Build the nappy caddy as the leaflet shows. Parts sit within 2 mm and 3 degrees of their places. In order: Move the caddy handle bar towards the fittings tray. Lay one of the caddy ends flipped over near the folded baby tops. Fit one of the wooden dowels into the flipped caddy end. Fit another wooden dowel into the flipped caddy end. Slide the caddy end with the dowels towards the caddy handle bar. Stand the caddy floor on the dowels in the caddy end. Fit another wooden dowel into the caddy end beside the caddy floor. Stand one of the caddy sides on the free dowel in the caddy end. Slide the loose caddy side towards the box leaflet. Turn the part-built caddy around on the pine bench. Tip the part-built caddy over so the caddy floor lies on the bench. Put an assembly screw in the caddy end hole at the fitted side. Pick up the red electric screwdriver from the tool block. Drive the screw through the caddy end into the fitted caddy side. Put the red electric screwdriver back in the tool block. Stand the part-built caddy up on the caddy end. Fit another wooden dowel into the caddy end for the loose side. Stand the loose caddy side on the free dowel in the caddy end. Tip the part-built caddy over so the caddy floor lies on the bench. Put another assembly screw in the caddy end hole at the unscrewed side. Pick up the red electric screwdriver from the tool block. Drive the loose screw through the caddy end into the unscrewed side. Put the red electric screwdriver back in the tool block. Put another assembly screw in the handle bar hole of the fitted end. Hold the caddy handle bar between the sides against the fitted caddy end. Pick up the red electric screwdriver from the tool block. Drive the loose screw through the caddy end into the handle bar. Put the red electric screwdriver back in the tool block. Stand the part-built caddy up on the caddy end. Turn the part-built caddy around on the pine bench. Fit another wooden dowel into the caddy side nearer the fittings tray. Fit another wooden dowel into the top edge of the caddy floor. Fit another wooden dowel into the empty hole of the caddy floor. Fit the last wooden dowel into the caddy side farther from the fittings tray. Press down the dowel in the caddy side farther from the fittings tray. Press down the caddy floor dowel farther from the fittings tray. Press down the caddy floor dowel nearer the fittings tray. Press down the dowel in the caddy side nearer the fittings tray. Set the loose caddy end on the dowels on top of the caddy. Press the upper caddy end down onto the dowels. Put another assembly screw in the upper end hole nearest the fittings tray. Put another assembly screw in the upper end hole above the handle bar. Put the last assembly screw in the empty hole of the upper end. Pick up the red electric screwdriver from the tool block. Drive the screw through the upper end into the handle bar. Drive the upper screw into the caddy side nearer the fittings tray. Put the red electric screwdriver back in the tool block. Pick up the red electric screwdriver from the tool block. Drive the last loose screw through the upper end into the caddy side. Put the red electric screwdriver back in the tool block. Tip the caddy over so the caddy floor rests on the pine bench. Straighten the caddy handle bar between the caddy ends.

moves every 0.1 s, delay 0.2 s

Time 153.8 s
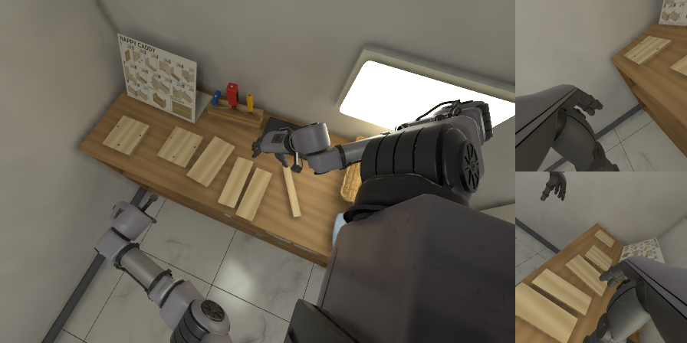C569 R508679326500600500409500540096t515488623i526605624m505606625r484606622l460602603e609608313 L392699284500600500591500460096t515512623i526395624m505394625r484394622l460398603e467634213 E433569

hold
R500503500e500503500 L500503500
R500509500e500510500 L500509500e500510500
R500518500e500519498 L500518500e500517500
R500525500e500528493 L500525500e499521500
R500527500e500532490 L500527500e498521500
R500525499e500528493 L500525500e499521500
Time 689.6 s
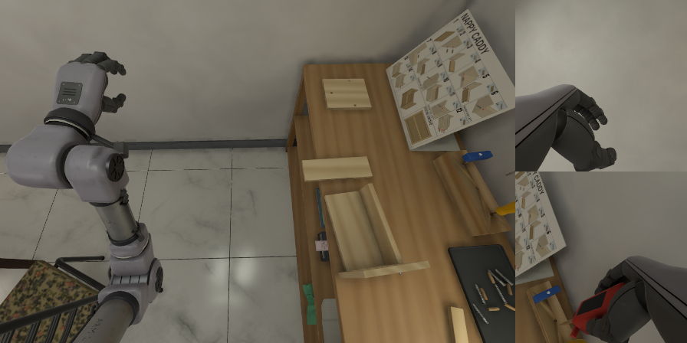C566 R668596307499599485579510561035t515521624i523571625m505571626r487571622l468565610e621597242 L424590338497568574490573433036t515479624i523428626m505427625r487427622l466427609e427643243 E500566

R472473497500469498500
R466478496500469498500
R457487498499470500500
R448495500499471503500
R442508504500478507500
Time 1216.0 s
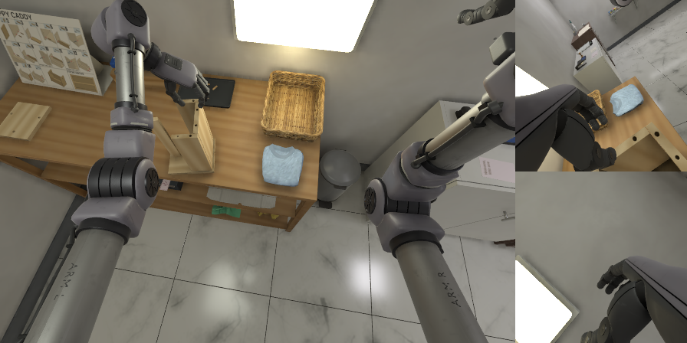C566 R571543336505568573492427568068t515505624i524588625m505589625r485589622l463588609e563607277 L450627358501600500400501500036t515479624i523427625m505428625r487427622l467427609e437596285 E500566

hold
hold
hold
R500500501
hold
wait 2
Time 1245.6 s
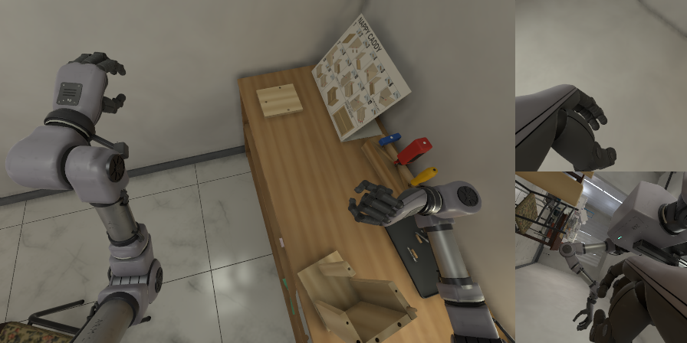C566 R550621286417508555445472421008t515530608i522562610m505544574r489540566l473537559e604636205 L424590338497567574490573433036t515479624i523427625m505428625r487427622l467427609e427643243 E500566

R503496516498508503500
R506491533496516506500t500501500i500499500
R511486548495523508500
R516483553493526510500
R522482554491528512500
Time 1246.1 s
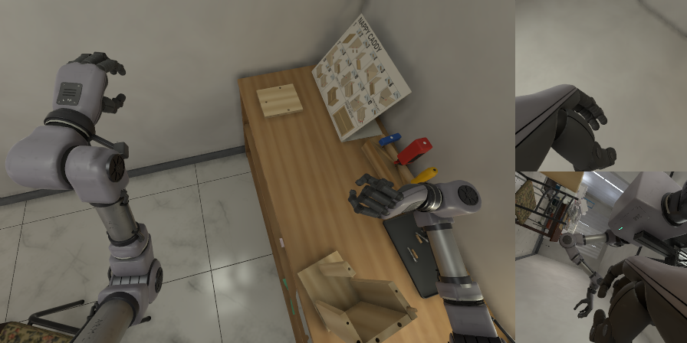C566 R552619295425506566436466431007t515531608i522562610m505544574r489540566l473537559e603636206 L424590338497567574490573433036t515479624i523427625m505428625r487427622l467427609e427643243 E500566

R526481551490529513500
R529482545490528513500
R531482540489527514500
R532482534488527515500
R532482527488525515500
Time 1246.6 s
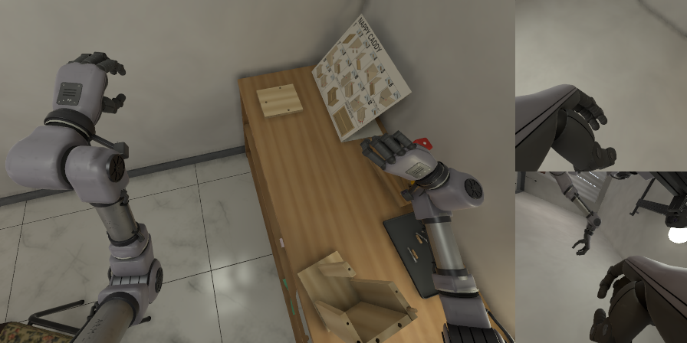C566 R565610322462507592423443472006t515531608i522561610m505544574r489540566l473537559e602637209 L424590338497567574490573433036t515479624i523427625m505428625r487427622l467427609e427643243 E500566

R530485518489522515500
R526487512490519514500
R519490506492515512500
R514492502494511510500
R511494500495509508500
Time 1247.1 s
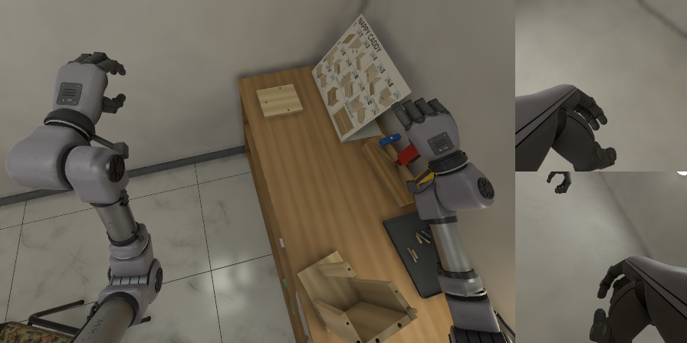C566 R582602332495521598437423513006t515531608i522561610m505544574r489540566l473537559e605635208 L424590338497567574490573433036t515479624i523427625m505428625r487427622l467427609e427643243 E500566

R508495500495507507500
R507495499496506507500
R507495498496506507500
R506496497496506506500
R505497497496506506500
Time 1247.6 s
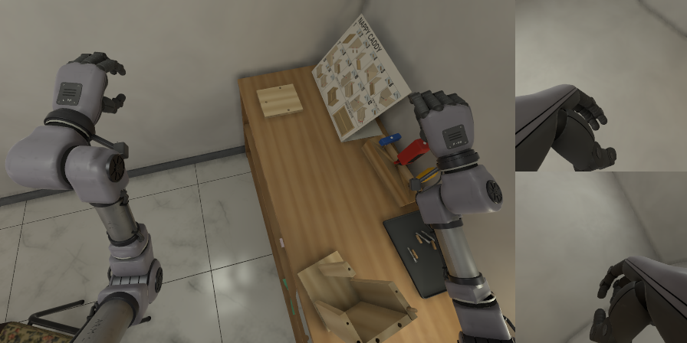C566 R587600332504529596451417527006t515531608i522561610m505544574r489540566l473537559e607633205 L424590338497567574490573433036t515479624i523427625m505428625r487427622l467427609e427643243 E500566

R504498497496505507500
R504497496496505507500
R505498495495505507500
R504497493496505507500
R504498493496505508500
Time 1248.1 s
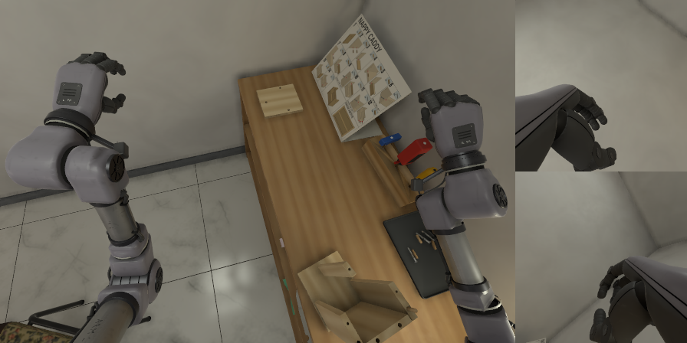C566 R590598330509537592465414538006t515531608i522561610m505544574r489540566l473537559e609631204 L424590338497567574490573433036t515479624i523427625m505428625r487427622l467427609e427643243 E500566

R503498493496505508500
R503499493496504508500
R502500492496504507500
R502501491495505507500
R501501491495505508500
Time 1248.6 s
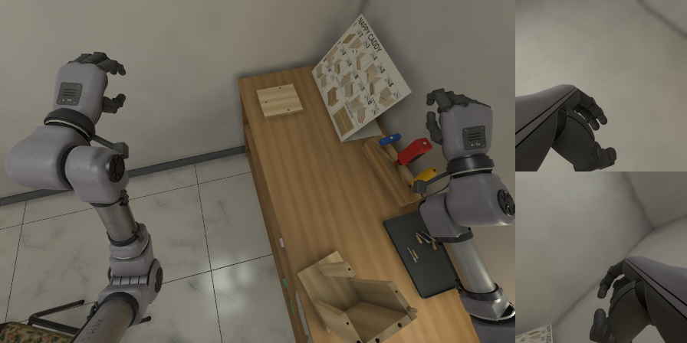C566 R591598326510545589480414546006t515531608i522561610m505544574r489540566l473537559e613627200 L424590338497567574490573433036t515479624i523427625m505428625r487427622l467427609e427643243 E500566

R500502491495504508500
R501502492496504508500
R501501495497503505500
hold
hold
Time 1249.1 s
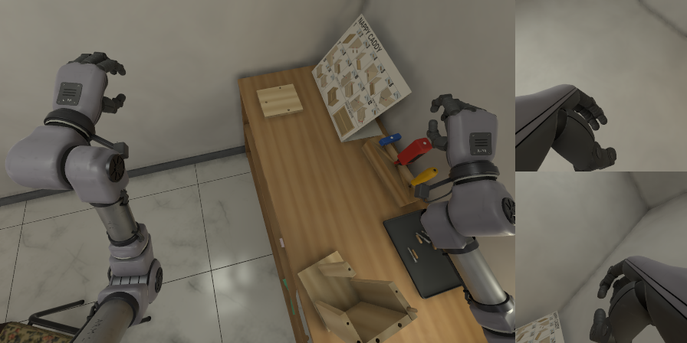C566 R592599322510553584496416554006t515531608i522561610m505544574r489540566l473537559e614626198 L424590338497567574490573433036t515479624i523427625m505428625r487427622l467427609e427643243 E500566

R501500500
hold
hold
R500502496498502503500
R500503492496503507500
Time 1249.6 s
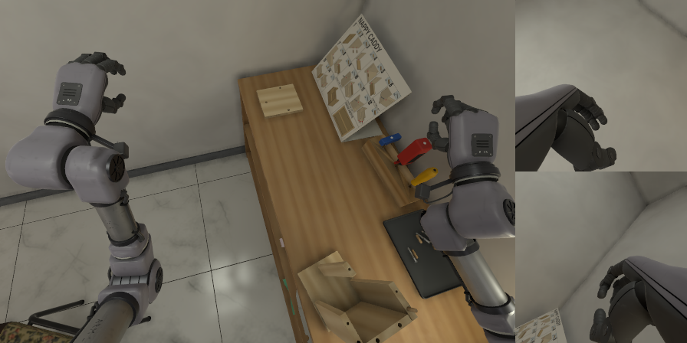C566 R592599322510554584496416554006t515531608i522561610m505544574r489540566l473537559e615625198 L424590338497567574490573433036t515479624i523427625m505428625r487427622l467427609e427643243 E500566

R501504490495504509500
R502505490494505509500
R501507489494506509500
R501508489494506509500
R503510489494506509500
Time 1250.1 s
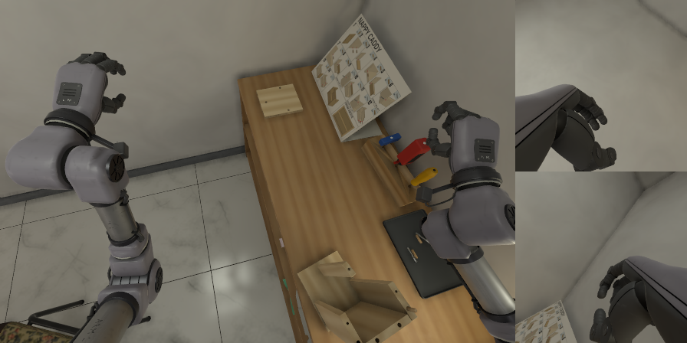C566 R592601317508561579511421560006t515531608i522561610m505544574r489540566l473537559e617622196 L424590338497567574490573433036t515479624i523427625m505428625r487427622l467427609e427643243 E500566

R504511489493506509500
R505513489493507509500
R505514489493508509500
R507516489493508510500
R509518489492509510500
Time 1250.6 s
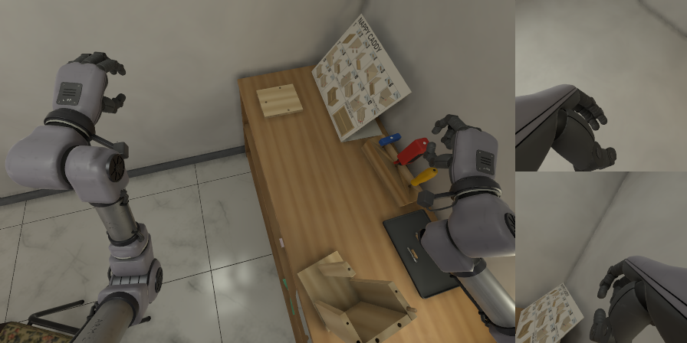C566 R594607311506570571530431566006t515531608i522561610m505544574r489540566l473537559e619620193 L424590338497567574490573433036t515479624i523427625m505428625r487427622l467427609e427643243 E500566

R514521489491511510500
R514525489491512511500
R518529489491514510500
R524533488490516510500
R527538487489517511500
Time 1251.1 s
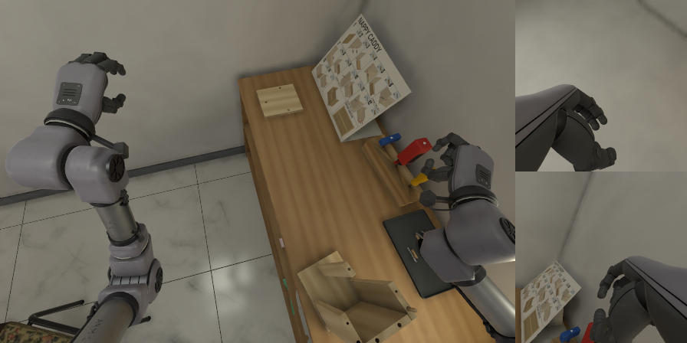C566 R599619305504580559554448566006t515531608i522561610m505544574r489540566l473537559e621616190 L424590338497567574490573433036t515479624i523427625m505428625r487427622l467427609e427643243 E500566

R532543486489519510500
R537544485489520509500
R536548483489521509500
R536545482490521507500
R536546480490521506500
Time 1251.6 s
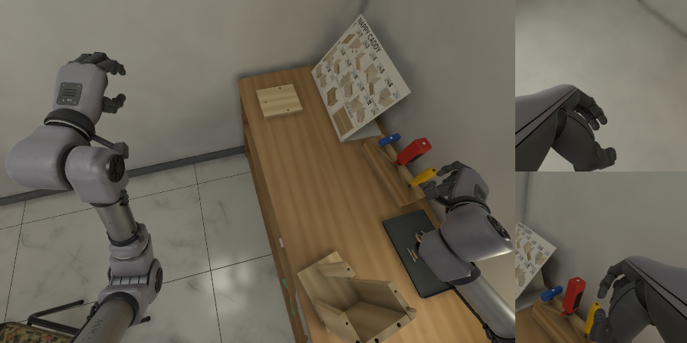C566 R615640297504590543581472551006t515531608i522561610m505544574r489540566l473537559e620616187 L424590338497567574490573433036t515479624i523427625m505428625r487427622l467427609e427643243 E500566

R535547478490520506500
R536548475490520505500
R535547472490520505500
R532548470490520505500
R529548467490520505500
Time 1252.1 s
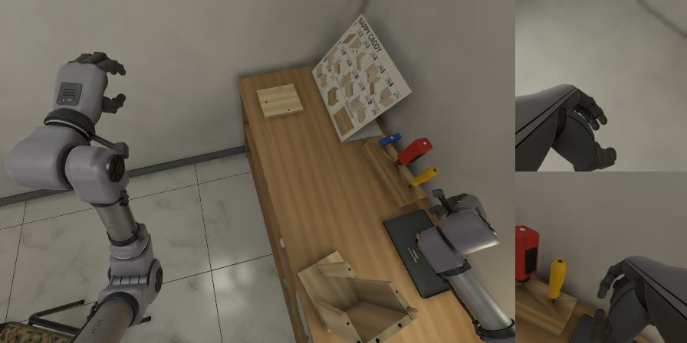C566 R633665285506597524597489522006t515531608i522561610m505544574r489540566l473537559e616622185 L424590338497567574490573433036t515479624i523427625m505428625r487427622l467427609e427643243 E500566

R527548465490520504500
R523545465490518504500
R517539468491516503500
R512530474493512502500
R508522480495509502500
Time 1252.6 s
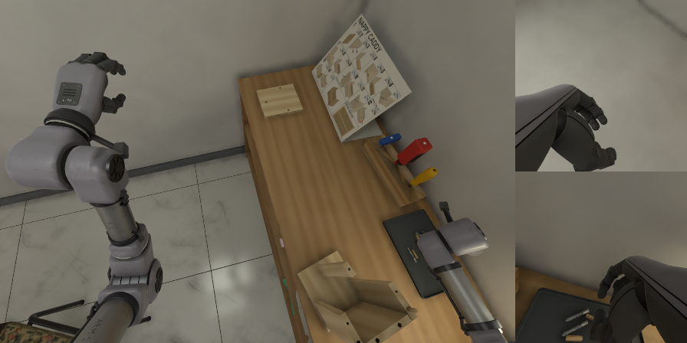C566 R646689267502600506599499489006t515531608i522561610m505544574r489540566l473537559e610629186 L424590338497567574490573433036t515479624i523427625m505428625r487427622l467427609e427643243 E500566

R504511489
R502504496
hold
hold
R501506504500501500500
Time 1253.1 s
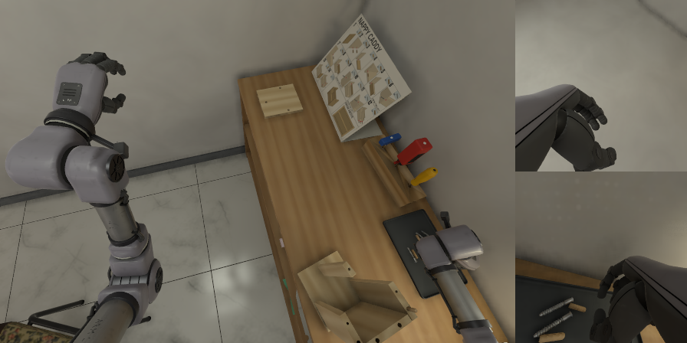C566 R649697260500600500598500479006t515531608i522561610m505544574r489540566l473537559e608630186 L424590338497567574490573433036t515479624i523427625m505428625r487427622l467427609e427643243 E500566

R502514508
R501520509
R500521507
R501519503
R500515501
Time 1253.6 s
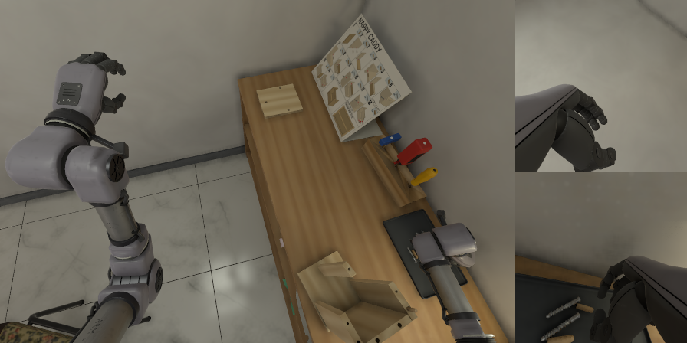C566 R650702262500600500598500478006t515531608i522561610m505544574r489540566l473537559e602636191 L424590338497567574490573433036t515479624i523427625m505428625r487427622l467427609e427643243 E500566

R500508500
hold
hold
hold
hold
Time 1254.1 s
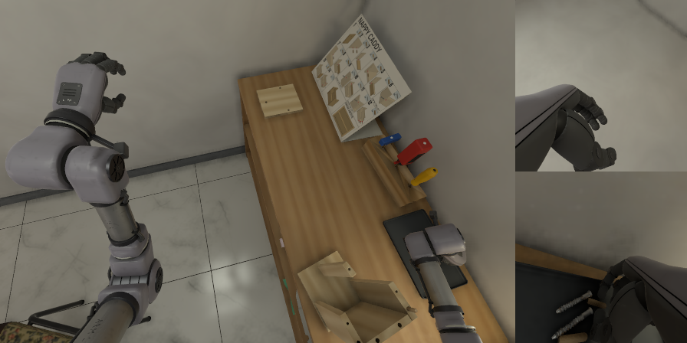C566 R650707263500600500598500478006t515531608i522561609m505544574r489540566l473537559e600638192 L424590338497567574490573433036t515479624i523427625m505428625r487427622l467427609e427643243 E500566

Ri500501500
R500501500
hold
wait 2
Rt500503500i500497500
Rt500504500i500496500
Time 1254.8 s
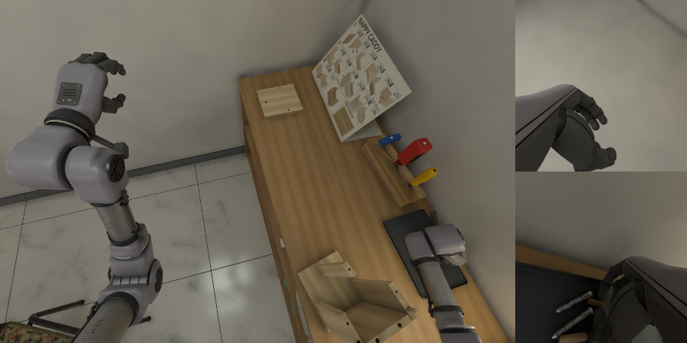C566 R650708263500600500598500478006t515531608i522561609m505544574r489540566l473537559e600638192 L424590338497567574490573433036t515479624i523427625m505428625r487427622l467427609e427643243 E500566

Rt500504500i500496500
Rt500503500i500496500
R500501500t500502500i500496500
Rt500502501i500496501
Rt500503501i500496501
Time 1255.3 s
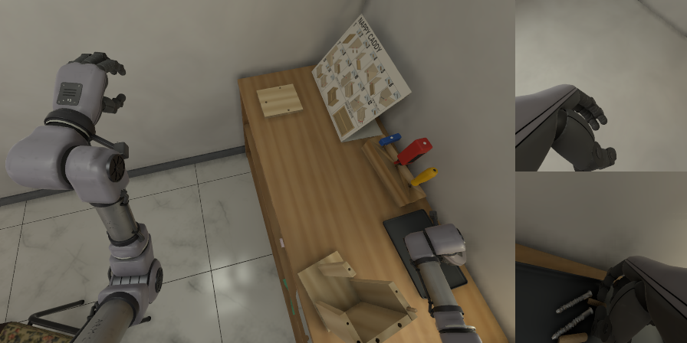C566 R650708263500600500598500478000t516536608i522556609m505544574r489540566l473537559e600638192 L424590338497567574490573433036t515479624i523427625m505428625r487427622l467427609e427643243 E500566

Rt500500499i500500499m500500499
Rt501502498i500498498m500500497r500500497l500500498
hold
Rt501504499i500496499m500500497r500500497l500500497
Rm500500497r500500497
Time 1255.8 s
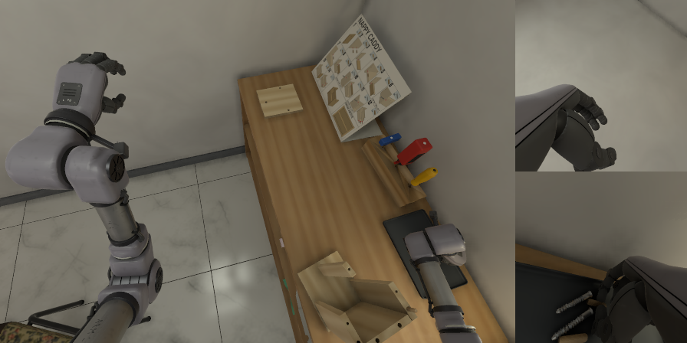C566 R650708263500600500598500478000t516537607i522554609m505544572r489540564l473537558e600638192 L424590338497567574490573433036t515479624i523427625m505428625r487427622l467427609e427643243 E500566

Rm500500497r500500497l500500498
Rm500500497l500500498
Rm500500497r500500497l500500498
Rm500500497r500501498l500501498
hold
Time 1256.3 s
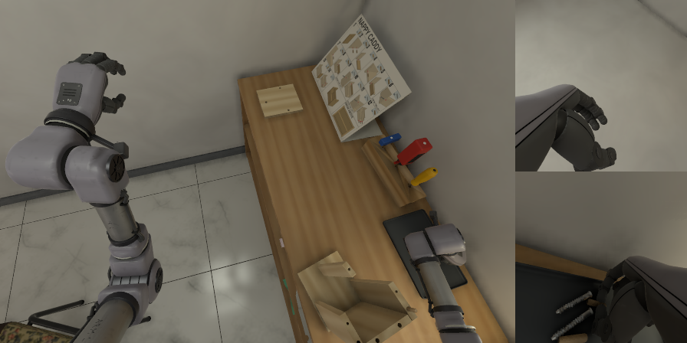C566 R650708263500600500598500478000t516537608i521554609m505544568r489540560l473537555e600638192 L424590338497567574490573433036t515479624i523427625m505428625r487427622l467427609e427643243 E500566

Rt500503499m500501498r500501499l500501499
R499500500
R499497500
R499493499r500501499l500501499
R500490500
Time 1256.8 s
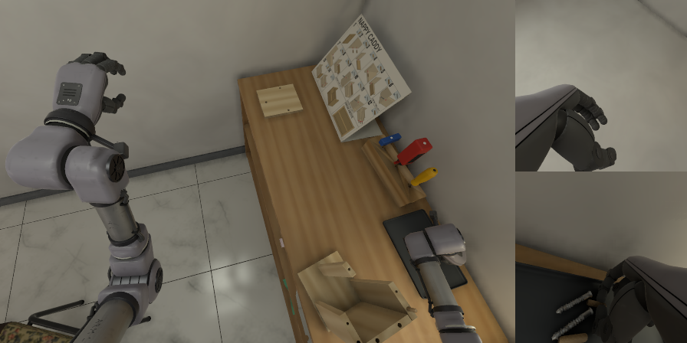C566 R650707263500600500598500478000t515537608i521554609m505545565r488541558l473539553e600638192 L424590338497567574490573433036t515479624i523427625m505428625r487427622l467427609e427643243 E500566

R501489500
R501483501
R500477500
R500482500
R500493500499500500500
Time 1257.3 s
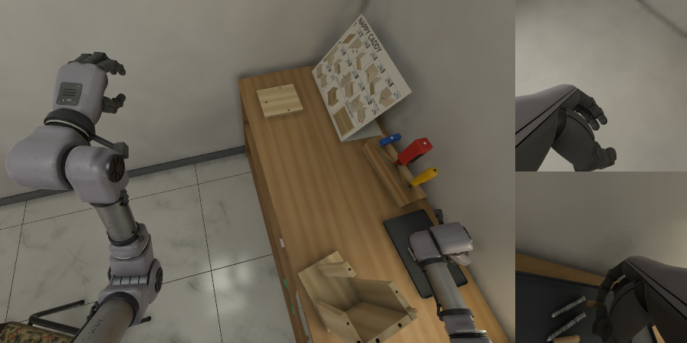C566 R650700263500600501598500478000t515537608i521554609m505545565r488542557l472539552e605634190 L424590338497567574490573433036t515479624i523427625m505428625r487427622l467427609e427643243 E500566

Rt501504499i499496498
hold
hold
hold
R500500499
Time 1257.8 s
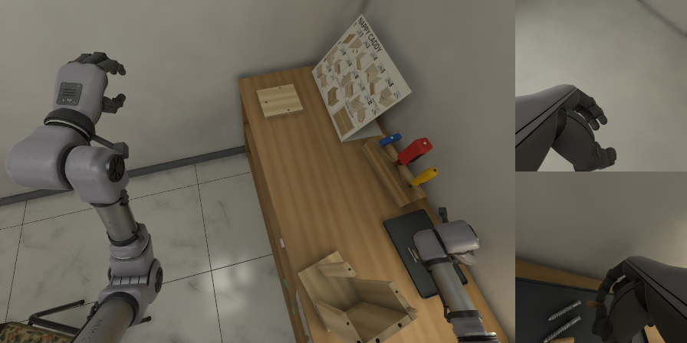C566 R650698263500600500598500478000t515537608i521554610m505545565r488542557l472539552e606633190 L424590338497567574490573433036t515479624i523427625m505428625r487427622l467427609e427643243 E500566

R501500499
R501500499
hold
hold
R495487511504496497500
R490473522509492494500
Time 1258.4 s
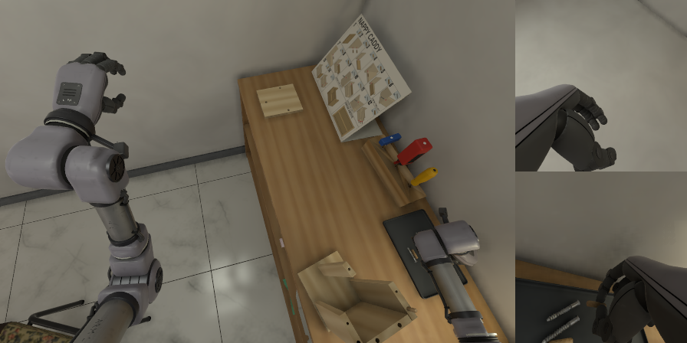C566 R650698263500600500598500478000t515537608i521554610m505545565r488542557l472539552e606633189 L424590338497567574490573433036t515479624i523427625m505428625r487427622l467427609e427643243 E500566

R485461533513488492500
R483457537515486492500
R480454540516484491500
R478454539516483492500
R476456538516482492500
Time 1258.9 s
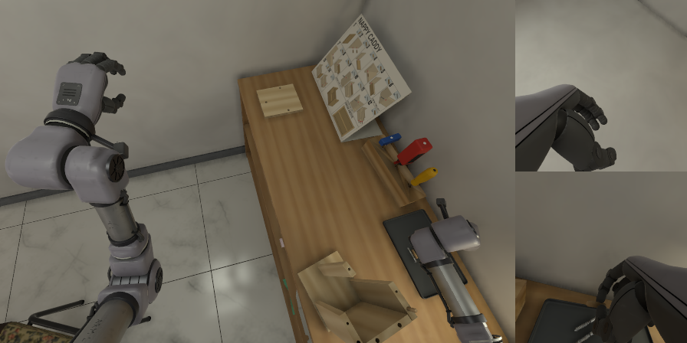C566 R643679279511597522599489497000t515537608i521554610m505545565r488542557l472539552e607631187 L424590338497567574490573433036t515479624i523427625m505428625r487427622l467427609e427643243 E500566

R475455537516481492500
R473454536517480492500
R472454534516480492500
R470455531515480491500
R468454529515480490500
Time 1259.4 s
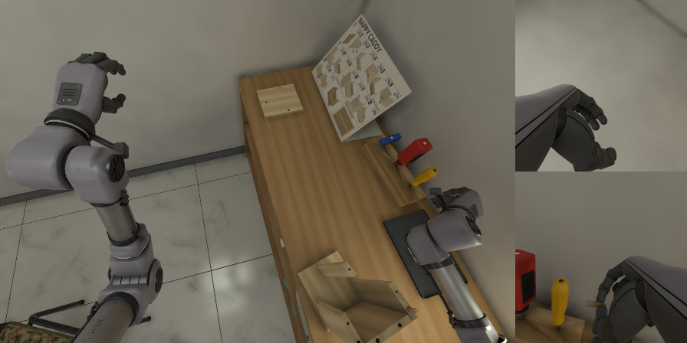C566 R630655299512585551593471525000t515537608i521554610m505545565r488542557l472539552e609630187 L424590338497567574490573433036t515479624i523427625m505428625r487427622l467427609e427643243 E500566

R465453527515479489500
R464454524514478488500
R462455521514478487500
R462457517513478487500
R465464513512481488500
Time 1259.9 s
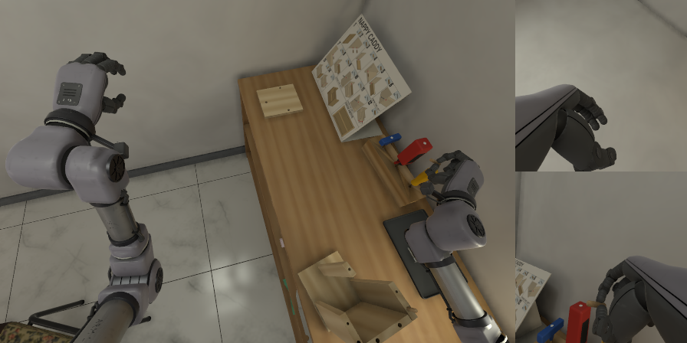C566 R613631314505568573570445545000t515537608i521554610m505545565r488542557l472539552e609630189 L424590338497567574490573433036t515479624i523427625m505428625r487427622l467427609e427643243 E500566

R470470509510484488500
R473477507508486490500
R476480505507488491500
R478482504507489491500
R479484502506489491500
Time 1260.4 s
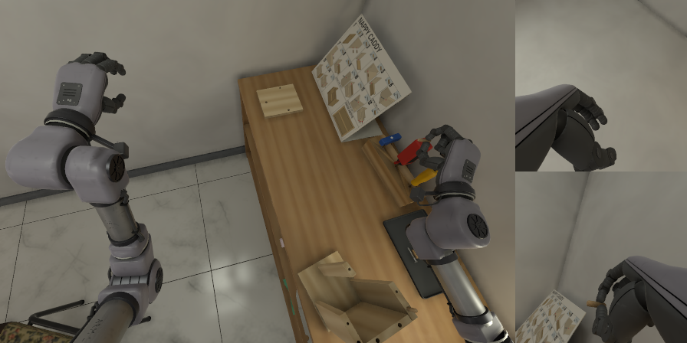C566 R597615319496555583543426551000t515537608i521554610m505545565r488542557l472539552e609631191 L424590338497567574490573433036t515479624i523427625m505428625r487427622l467427609e427643243 E500566

R479485501506489491500t502504499i500495497
R479485501506489491500
R478486501506490491500
R479487500505490490500
R478488499505490490500
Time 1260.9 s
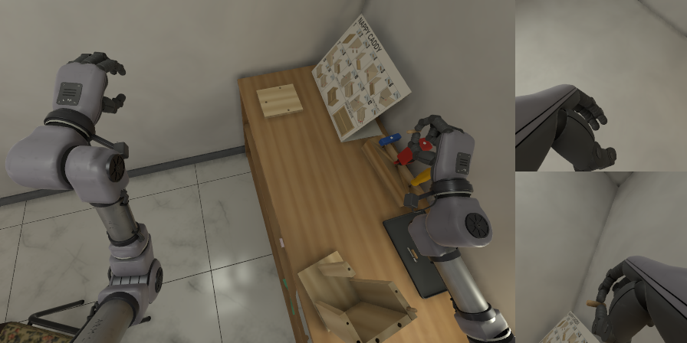C566 R586607320489548587520415549000t516537609i521554610m505545565r488542557l472539552e609630193 L424590338497567574490573433036t515479624i523427625m505428625r487427622l467427609e427643243 E500566

R480490499505490490500
R480491498505491491500e500500505
R480492498505491490500
R481493497505491490500
R481494497505490490500
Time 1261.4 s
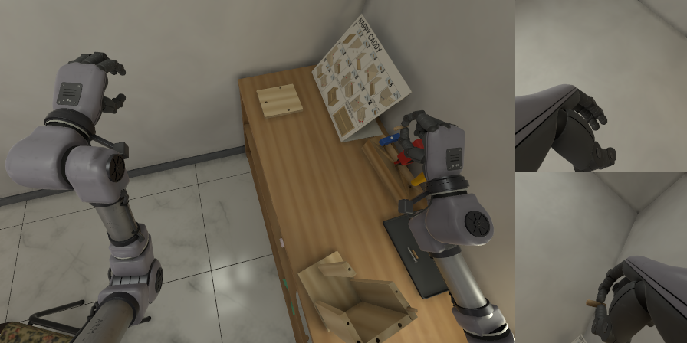C566 R575602319482543589497410543000t516537609i521554610m505545565r488542557l472539552e609631195 L424590338497567574490573433036t515479624i523427625m505428625r487427622l467427609e427643243 E500566

R481494496505490490500
R482496496505491490500
R483497496505492490500
R483498496504492490500
R484498495504491490500
